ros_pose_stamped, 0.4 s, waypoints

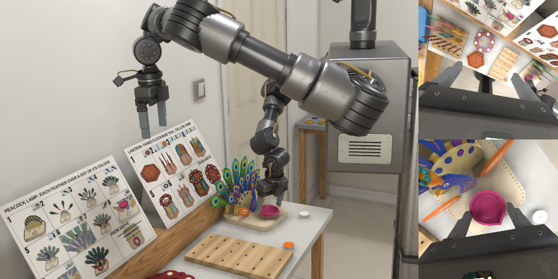R 352 -351 807, 18 -19 -96, -73 -69 0, 78. L 585 113 1245, 0 0 -100, 0 -100 0, 110. Base. Camera 100 1225 1571, 27 -92 -29, -96 -27 -6
right_pose: {position: {x: 0.3525, y: -0.3510, z: 0.8070}, orientation: {x: 0.910, y: -0.393, z: 0.122, w: 0.051}}
right_gripper: {position: 0.0782}
left_pose: {position: {x: 0.5846, y: 0.1126, z: 1.2448}, orientation: {x: -1.000, y: 0.000, z: 0.000, w: 0.000}}
left_gripper: {position: 0.1100}
base: {forward: 0.0000, left: 0.0000, turn_left: 0.000}

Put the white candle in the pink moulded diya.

right_pose: {position: {x: 0.2706, y: -0.3729, z: 0.8151}, orientation: {x: 0.893, y: -0.429, z: 0.120, w: 0.056}}
right_gripper: {position: 0.0585}
left_pose: {position: {x: 0.5842, y: 0.1130, z: 1.2448}, orientation: {x: -1.000, y: 0.000, z: 0.000, w: 0.000}}
